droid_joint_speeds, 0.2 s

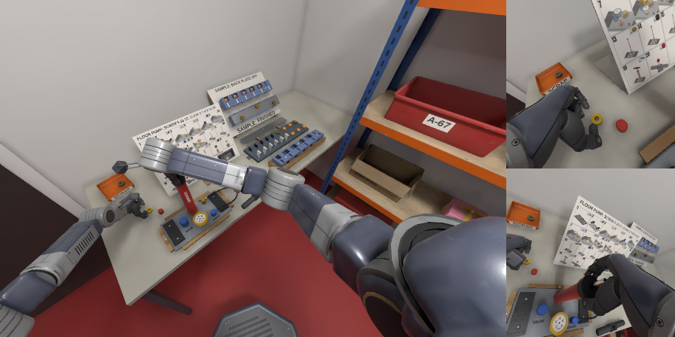R joints -10 65 -59 64 20 -86 62, 584 97 996, 0 0 -100, 100 -4 0, 38, tips 10 19 124, 25 71 125, 7 74 125, -10 41 57, -21 40 52. L joints 45 55 -91 47 66 -25 27, 647 287 783, 8 -33 -94, -97 -24 0, 20, tips 17 -22 106, 17 -71 107, 7 -43 74, -10 -40 66, -21 -39 60. Torso joints 639. Base. Camera 110 -23 1499, 64 -21 -74, -31 -95 0

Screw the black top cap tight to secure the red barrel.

[0.00, 0.01, 0.00, 0.00, 0.01, -0.01, -0.01, 0.75, -0.039, -0.100, 0.041, 0.006, 0.048, 0.011, 0.001, 0.053, 0.024, 0.000, 0.000, 0.000, -0.002, 0.000, -0.005, -0.23, -0.10, 0.07, -0.28, 0.06, 0.14, -0.10, 0.80, 0.000, 0.000, 0.000, 0.000, 0.000, 0.000, 0.000, 0.000, 0.000, 0.000, 0.000, 0.000, 0.000, 0.000, 0.000, 0.000, 0.000, 0.000, 0.00]
